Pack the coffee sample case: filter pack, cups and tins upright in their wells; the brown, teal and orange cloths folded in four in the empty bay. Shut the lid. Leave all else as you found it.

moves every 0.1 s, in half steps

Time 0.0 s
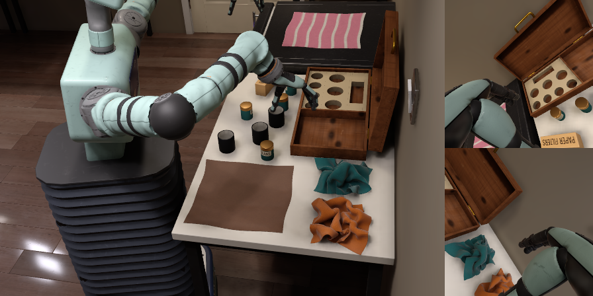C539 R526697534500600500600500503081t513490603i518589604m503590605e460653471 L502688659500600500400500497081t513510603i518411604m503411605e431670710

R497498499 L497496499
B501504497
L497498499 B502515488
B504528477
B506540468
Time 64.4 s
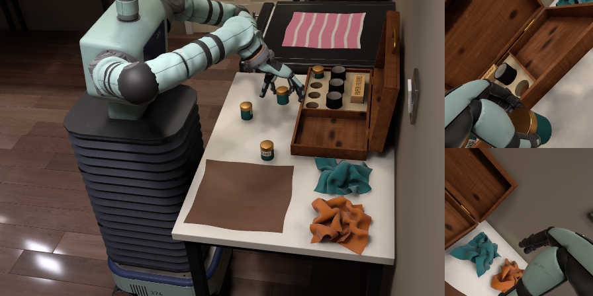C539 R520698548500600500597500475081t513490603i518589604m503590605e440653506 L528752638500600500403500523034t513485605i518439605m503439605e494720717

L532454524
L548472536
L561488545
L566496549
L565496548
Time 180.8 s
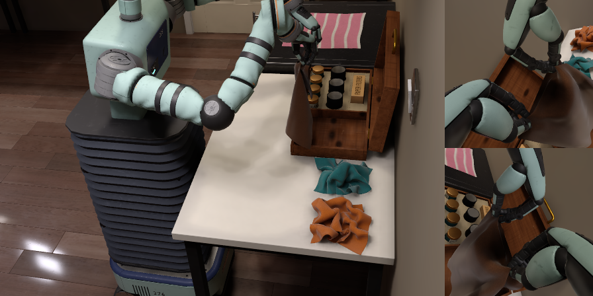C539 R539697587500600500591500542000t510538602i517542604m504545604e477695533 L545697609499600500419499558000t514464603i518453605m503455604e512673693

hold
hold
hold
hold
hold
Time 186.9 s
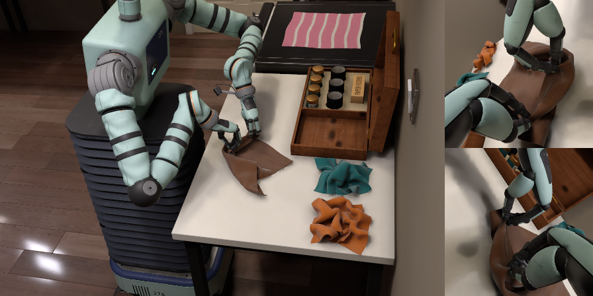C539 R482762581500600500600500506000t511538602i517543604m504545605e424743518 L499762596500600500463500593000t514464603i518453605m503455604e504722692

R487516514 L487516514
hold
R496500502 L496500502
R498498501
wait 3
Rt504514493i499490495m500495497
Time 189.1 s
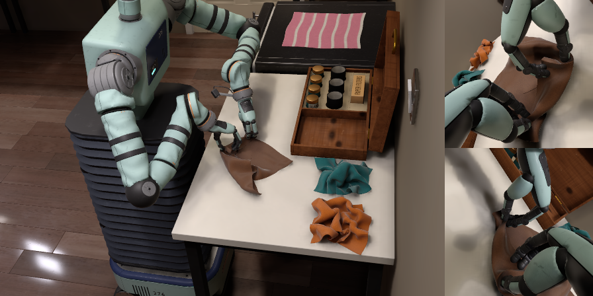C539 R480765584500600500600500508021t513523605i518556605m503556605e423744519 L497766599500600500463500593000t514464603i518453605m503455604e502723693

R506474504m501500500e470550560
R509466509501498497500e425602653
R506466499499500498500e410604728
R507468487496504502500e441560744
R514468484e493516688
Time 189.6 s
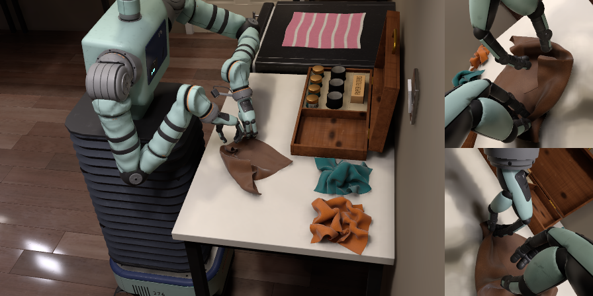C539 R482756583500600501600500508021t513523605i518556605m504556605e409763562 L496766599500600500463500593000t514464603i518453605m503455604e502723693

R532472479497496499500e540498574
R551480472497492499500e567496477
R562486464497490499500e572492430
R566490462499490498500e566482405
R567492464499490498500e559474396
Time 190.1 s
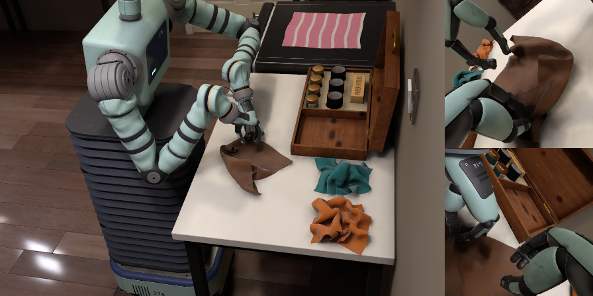C539 R498753574500600500599501517020t513523605i518556605m504556605e424761559 L497766599500600500463500593000t514464603i518453605m503455604e502723693

R567494464500490500500e554468403
R569498464502488499500e547468433
R569504467501488497500
R561520475
R553532484
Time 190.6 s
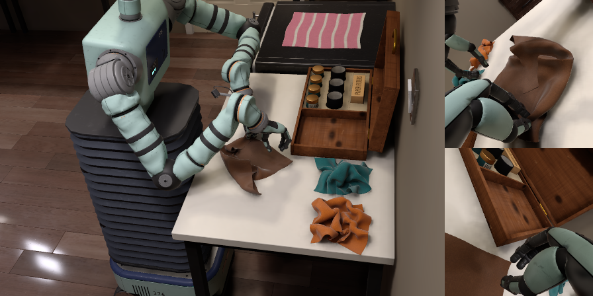C539 R517756565499600500597501525020t513523605i518556605m504556605e436753544 L497766599500600500463500593000t514464603i518453605m503455604e502723693

R537528492
R521520498
R509510500
hold
hold
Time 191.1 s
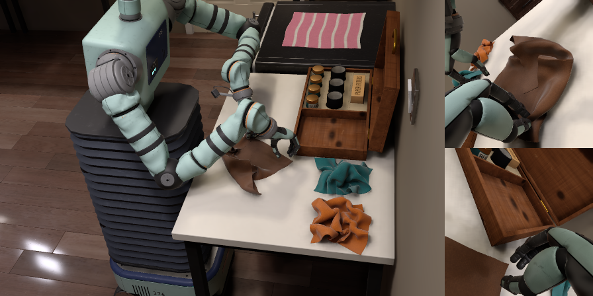C539 R522760564500600500597500525020t513523605i518556605m504556605e438753544 L497766599500600500463500593000t514464603i518453605m503455604e502723693

R496498502
R498502501
R499508503
R499514503
R499518503
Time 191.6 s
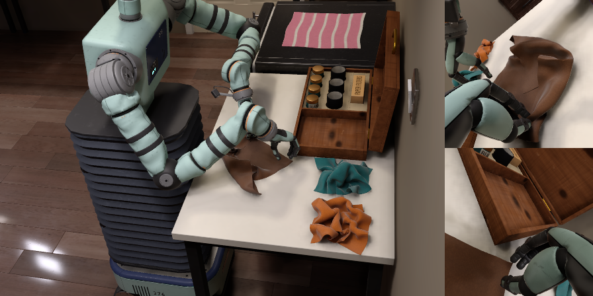C539 R522763565500600500597500525020t513523605i518556605m504556605e437753544 L497766599500600500463500593000t514464603i518453605m503455604e502723693

R499520503
R500518504
R499514503
R499508503
hold
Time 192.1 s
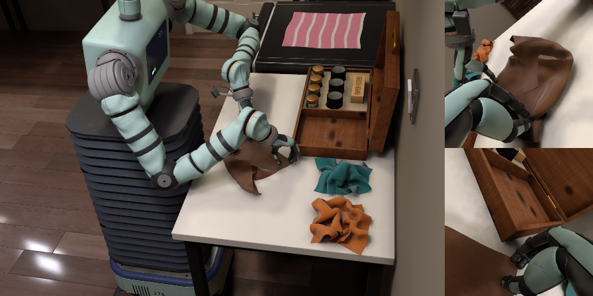C539 R522768565500600500597500525020t513523605i518556605m504556605e435754544 L497766599500600500463500593000t514464603i518453605m503455604e502723693

R498498501
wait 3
R498500501
hold
hold
R498500501
hold
hold
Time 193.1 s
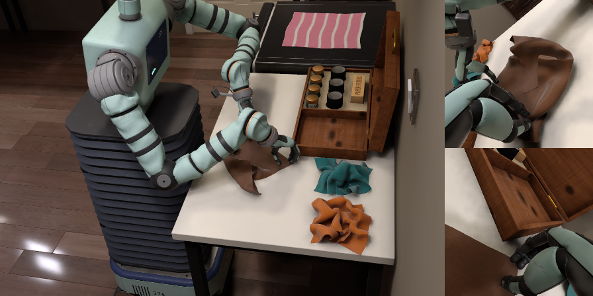C539 R522768565500600500597500525020t513523605i518556605m504556605e435754544 L496766599500600500463500593000t514464603i518453605m503455604e502723693

R498500501
R498502501
hold
Rm499499500
R498500501t500499500
hold
Ri500499500
hold
R497500499
Rm501500501
Rt500502500i500497500m501498500
Rt500505499i500497499
Rt501515496i499491497m500495498
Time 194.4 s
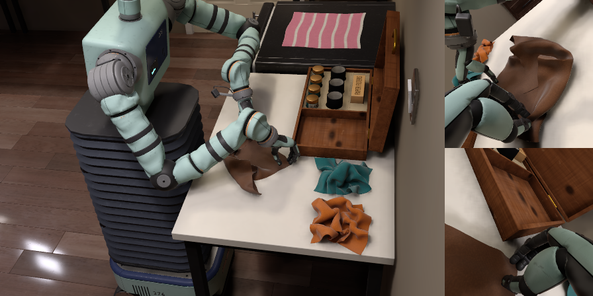C539 R522768565500600500597500525015t513525604i518553605m504553605e435754544 L497766599500600500463500593000t514464603i518453605m503455604e502723693

R498502501t502523492i499486495m500493497
Rt502518493i499489496
Rt501509496i500494498m500497499
Rt501506498i500495499m500499501
R498500501t501503499i500497500m500500501
R498502501t500500501i500499500m500501501
Rt500499501i500500501m500501501
Ri500499501
Rt501505498i500496499m500499500
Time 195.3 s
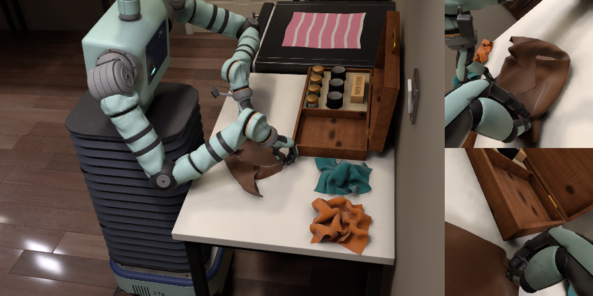C539 R522769565500600500597500525000t513534603i517546604m504548604e434754544 L496766599500600500463500593000t514464603i518453605m503455604e502723693

Rt501510496i500493497m500497499
Rt503519491i500487494m500493497
Rt503523488i499485493m500493497
hold
Rm501493497
Rm501492497
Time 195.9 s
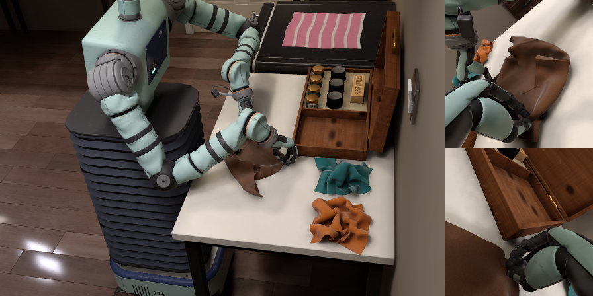C539 R522769565500600500597500525000t513537602i521542603m503546604e434754544 L496766599500600500463500593000t514464603i518453605m503455604e502723693

Rt503522489i495489495
Rm500491496
Ri497494497
Rm500490496
Rt503517490
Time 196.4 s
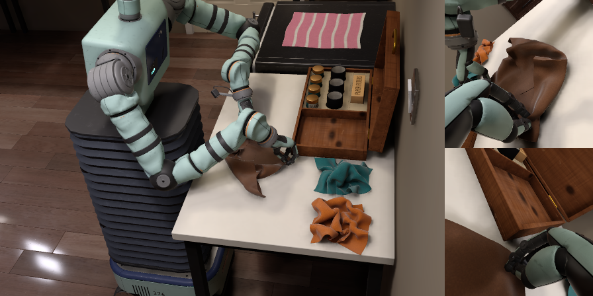C539 R522769566500600500597500525000t513543600i520537601m503547604e434754544 L496766599500600500463500593000t514464603i518453605m503455604e502723693

hold
Ri496493497
hold
R499502498t503517490i496493496m502490496
R499494498i497492495 L498490501
R496484497 L498480501
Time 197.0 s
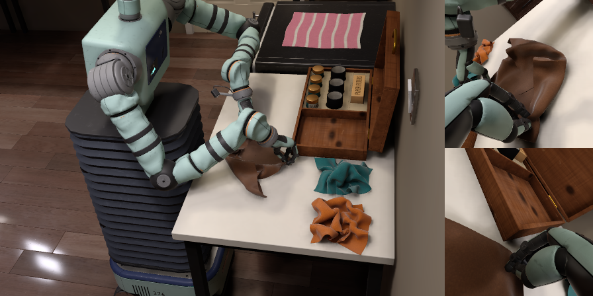C539 R522768565500600500597500525000t513544600i519538602m504547605e435754544 L496765599500600500463500593000t514464603i518453605m503455604e502723693

R495464498500498500500i497490494m500489495 L499468503
R494448501m500488494 L498458505
R492440502 L497450508
R492436502m502487494 L500446509
R492438502501502502500 L505446513500496500500
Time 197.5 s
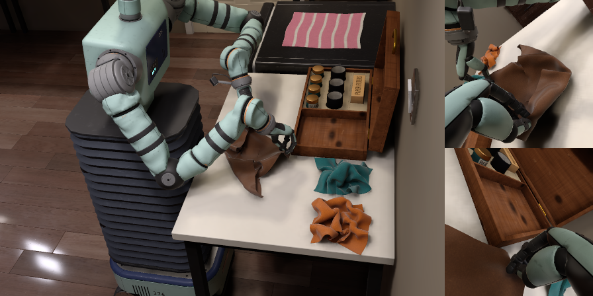C539 R521755565500600500597500526000t511545599i518536601m502548606e439752543 L497754600500600500463500593000t514464603i518453605m503455604e506716694

R490440503501506502500 L510446520500490500500
R488442504500508500500 L512444523500488500500
R488444504500508500500 L512442523500488500500
R487444502500508500500e531484504 L514444522501488502500
R487444502500506500500e533482503 L515444524501490502500
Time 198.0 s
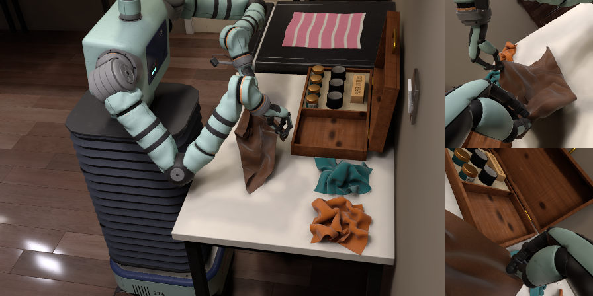C539 R518740566500600500598500519000t511544600i518536601m503548606e447748543 L501739606500600500453500588000t514464603i518453605m503455604e509705698

R490444503498506501500e534476496 L515444524500490500500
R490442503498508501500e532464475 L515444524502488499500
R487442505500508500500e529452451 L515444524502488499500
R485446506501508502500e528440436 L515446521500488500500
R484446508501508502500e528430432 L520446521500486500500
